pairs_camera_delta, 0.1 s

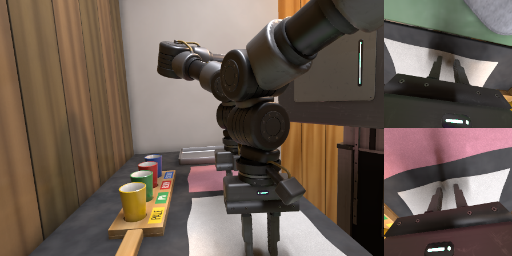R 122 174 597, 6 99 12, 100 -6 -3, 28. L 115 201 380, 6 99 11, -100 6 4, 28. Base. Camera 266, -7 -99 -12

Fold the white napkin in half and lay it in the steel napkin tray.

R: position x=-1 y=+3 z=+0 rotation rx=+0.0 ry=+0.1 rz=+0.0 grip=-7 | L: position x=-1 y=+4 z=+0 rotation rx=+0.6 ry=+0.0 rz=-0.4 grip=-8 | base forward=+0 left=+0 turn_left=+0.0
